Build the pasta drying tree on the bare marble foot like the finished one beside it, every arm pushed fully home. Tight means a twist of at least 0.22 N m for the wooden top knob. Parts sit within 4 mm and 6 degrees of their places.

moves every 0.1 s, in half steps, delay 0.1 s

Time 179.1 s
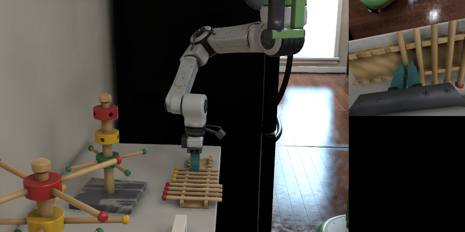C516 R517666645500600500489500401011e530565715

R500494500
R500484500e506496504
R500464500
R502446500
R500438498500498500500
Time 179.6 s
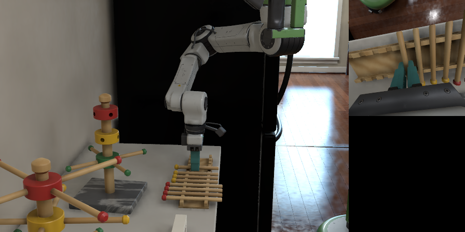C516 R517663645500600500489500401011e530563716

R496440494502496500500
R486446482506490502500
R478452468508482502500
R463458449512470506500
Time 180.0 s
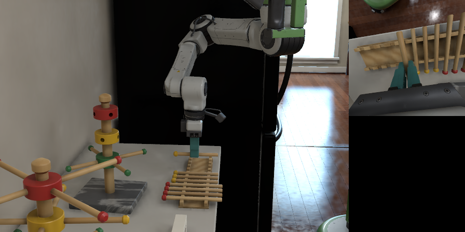C516 R515649642499600503495502400011e525552712

R449460435518460508500
R439458421524448512500e398468382
R431454413528438516500e404458363
R425452409530434520500e418452353
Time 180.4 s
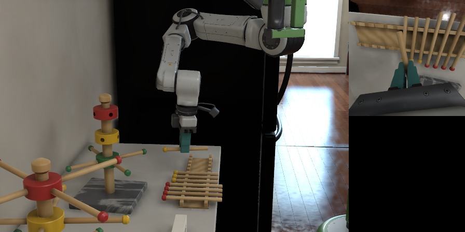C516 R504640628490598515526517405011e505544689

R419454409532434521500e438454357
R415458409530438524500
R413462407528444524500
R413464407526450526500
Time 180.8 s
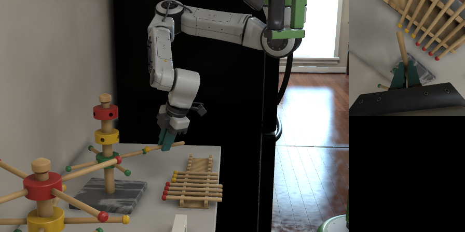C516 R488632611468591526558540429011e496537666

R414468405524454524500
R414468405520458524500
R415468405518462526500
R417468413516468526500
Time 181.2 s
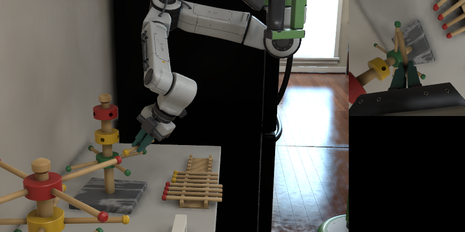C516 R467624588441577525568564464011e493531638

R423472423512472524500e503498438
R427480443508476518500e501504462
R433490463506482514500e500510478
R440500485504490510500
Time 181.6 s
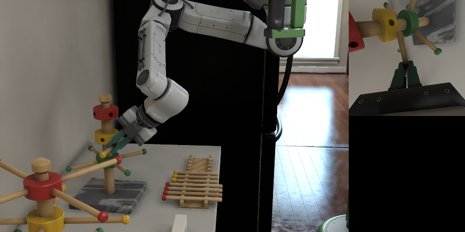C516 R451619573426565519563576484011e493531628

R450506497502494506500
R464508505
R480508506
R490504504
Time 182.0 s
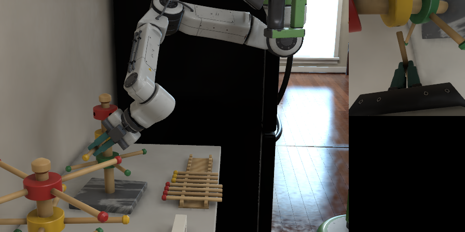C516 R442620572423562517560579487011e493533628

hold
hold
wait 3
R502500504498500502500
R502500506
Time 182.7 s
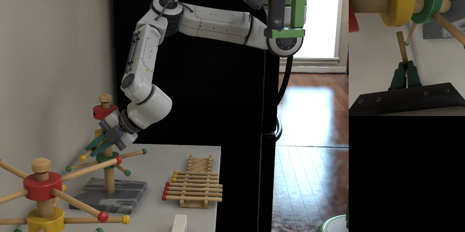C516 R441620572423562517560579487011e493534628

R502500510
R504500512
R504500512
R502500510500500496500
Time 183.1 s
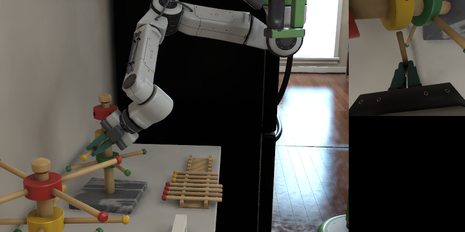C516 R442621574423561516560579487011e493533630

R502502508498502474500
R502502510493504462500
R502500512498504490500
R502498512508502530500
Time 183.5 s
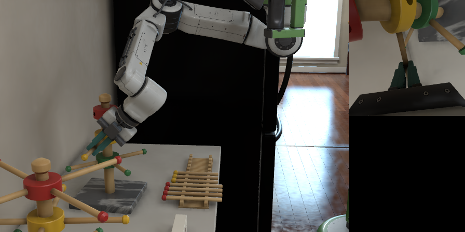C516 R442621575432572515570569485011e493532634

R502498510513502554500
R500498510511504558500e503530434
R500498510511504558500e503546434
R502498510511504552500
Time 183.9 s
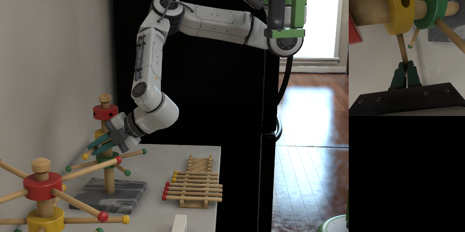C516 R442620576412543519542590491011e494537621

R502498510502502512500
R502502512493504468500
R502502514487504446500
R504504512489502446500
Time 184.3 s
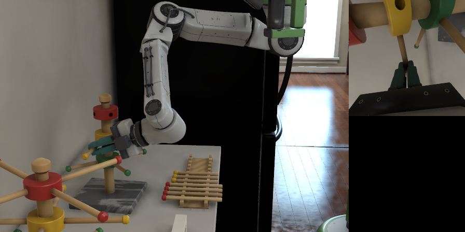C516 R442620576410539519538592492011e494536621

R504502510493502464500
hold
hold
hold
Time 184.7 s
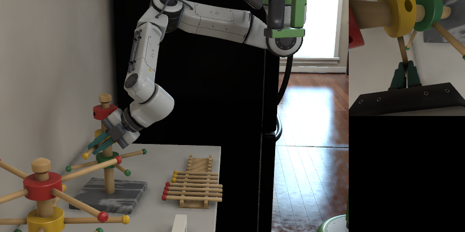C516 R442620577422561516560579487011e493531631

R502502510496504474500e497502534
R504502512493504458500
R502500514498504488500
R502500512509502532500
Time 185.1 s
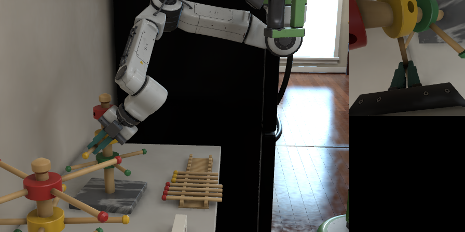C516 R442620577434573514572568484011e493531636

R500500512515502554500
R500498512513504558500
R500498512511504560500
R502496510509502552500
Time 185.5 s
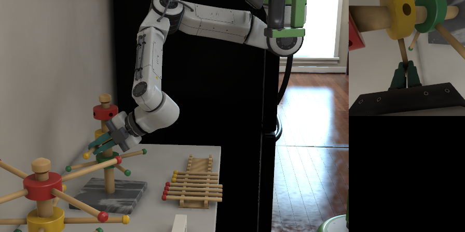C516 R442620578412543519542590491011e494535622

R502500510502502512500
R502502512493504468500e495476548
R502504514489504446500
R502504514489504440500
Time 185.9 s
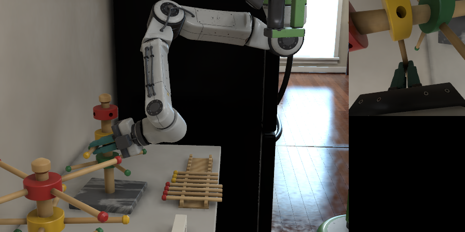C516 R442620578412543519542590491011e493533626

R504504512489504440500
R504502510489502448500
R502500510498502488500
R500500510508502530500
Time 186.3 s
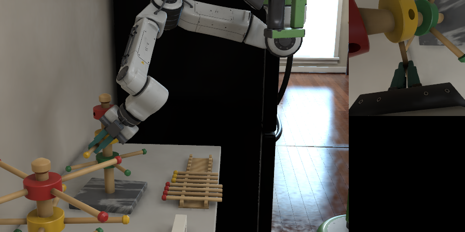C516 R443621579432572515570569485011e493530636

R500500510513502554500e501516438
R500498510513502558500e501530434
R500496510513502560500e501546434
R500496510509504552500e503546440
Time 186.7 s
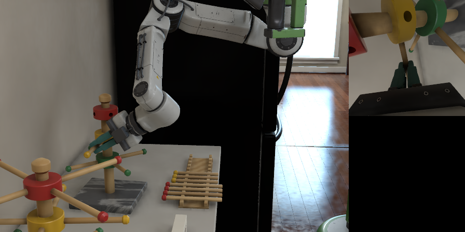C516 R442620580412543519542590492011e494535623

R502498510500504512500e500512490
R502502512493504468500
R502504514489502446500
R502504512489502442500
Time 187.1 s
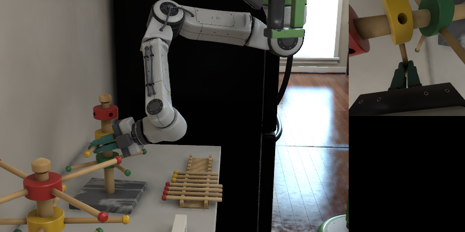C516 R442620580410538520537592491011e493535623

R504504512489502440500
R504502512491502448500
R502500512500502488500
R500500510508502526500
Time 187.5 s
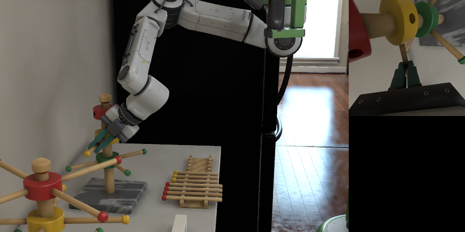C516 R443620580433573514571569484010e493528637

R500500500506500530500
R500498492500500514500
R500500492
hold
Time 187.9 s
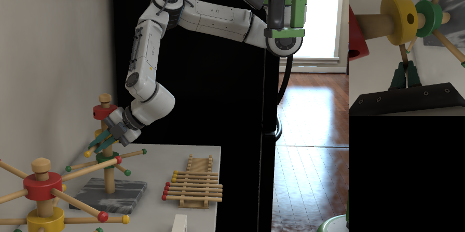C516 R443620580423561516560579487011e494529632

R500500496500498500500
hold
hold
R502500494498498500511
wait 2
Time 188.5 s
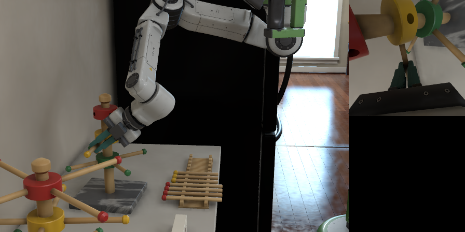C516 R443620580423561517560579487011e494529632

hold
R500498498
R506494498
R514488498
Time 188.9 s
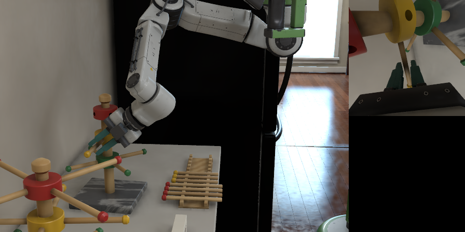C516 R443620579423561515560579487022e494529631

R528478498
R538472499500502498500
R546476511500508494500
R552486527498514490500e502486520
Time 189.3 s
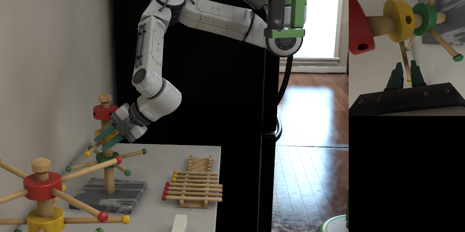C516 R449616579423562516561578486022e495524632

R557500551496524482500
R565516571492536474500
R577534585487548468500
R592548595483558464500
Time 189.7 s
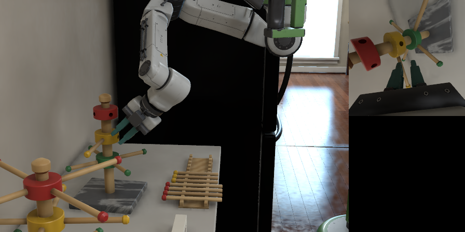C516 R462617591438573527567568470022e495524642

R598558596477568462500
R599560592473574462500
R595560587469578464500
R591558581467582467500
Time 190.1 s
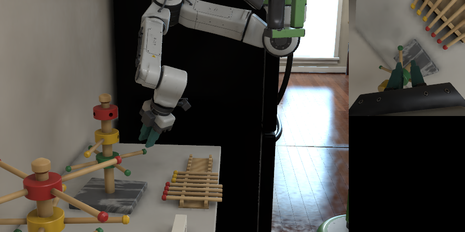C516 R483629610476591535556542429022e495533663

R589560575465582469500
R585562571466578473500
R581562571468566477500
R575562569472552482500
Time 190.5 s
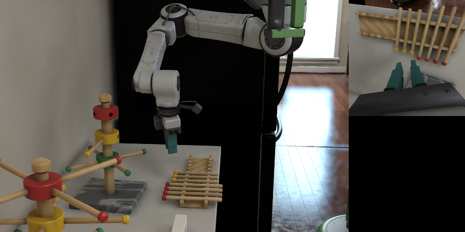C516 R501642626511598514511513401022e507547694

R561560555480534488500e580560595
R545554539490518492500
R526540522496508496500
R514524512
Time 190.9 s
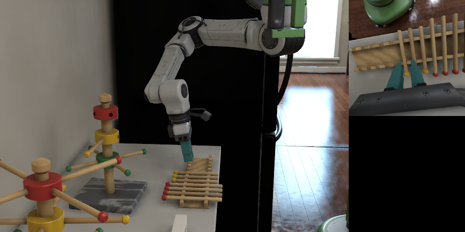C516 R512653636520598499490501400022e519556707

hold
hold
hold
hold
hold
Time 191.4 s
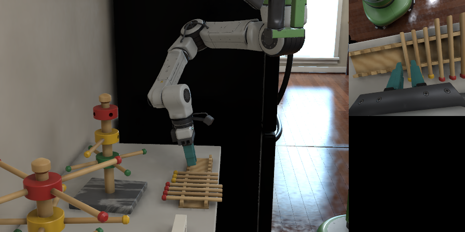C516 R514656637521598498489500401022e520558708

R500506500
R502512500
R504524500
R508534500
R508538500
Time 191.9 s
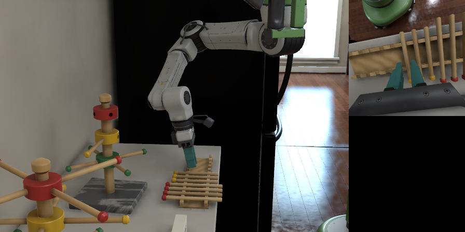C516 R514660637521598498489500401022e520561707

R508536500500498500478
R506526500
R504516498
R502506500
